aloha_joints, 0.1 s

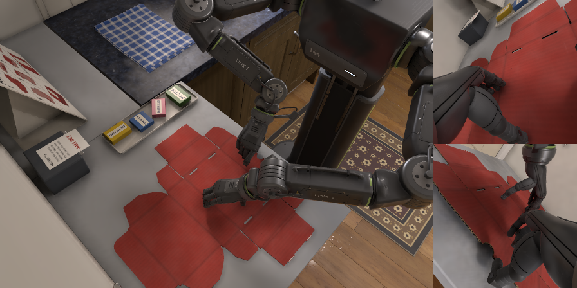R joints 96 24 -123 129 28 -72 111, 422 -17 11, 12 3 -99, 96 26 12, 27, tips 14 12 91, 13 66 91, 6 37 62, -9 34 56, -18 33 50. L joints 75 30 -88 86 79 -46 -2, 568 22 14, 1 -2 -100, -53 85 -2, 80, tips 13 7 103, 18 -86 105, 3 -86 105, -10 -86 102, -24 -85 87. Torso joints 746. Base. Camera 886 275 841, -42 -39 -82, -70 71 2
[1.314, 0.523, -1.535, 1.496, 1.381, -0.794, -0.042, 1.00, 0.013, 0.007, 0.103, 0.018, -0.086, 0.105, 0.003, -0.086, 0.105, -0.010, -0.086, 0.102, -0.024, -0.085, 0.087, 1.684, 0.422, -2.145, 2.256, 0.482, -1.262, 1.931, 0.33, 0.014, 0.012, 0.091, 0.013, 0.066, 0.091, 0.006, 0.037, 0.062, -0.009, 0.034, 0.056, -0.018, 0.033, 0.050, 0.746, 0.000, 0.000, 0.000]

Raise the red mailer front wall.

[1.304, 0.509, -1.543, 1.468, 1.391, -0.802, -0.058, 0.81, 0.012, 0.003, 0.104, 0.017, -0.086, 0.106, 0.003, -0.081, 0.107, -0.011, -0.086, 0.102, -0.024, -0.086, 0.087, 1.699, 0.428, -2.134, 2.253, 0.505, -1.251, 1.917, 0.30, 0.012, 0.015, 0.090, 0.013, 0.066, 0.091, 0.006, 0.037, 0.063, -0.009, 0.034, 0.055, -0.018, 0.032, 0.050, 0.745, 0.000, 0.000, 0.000]
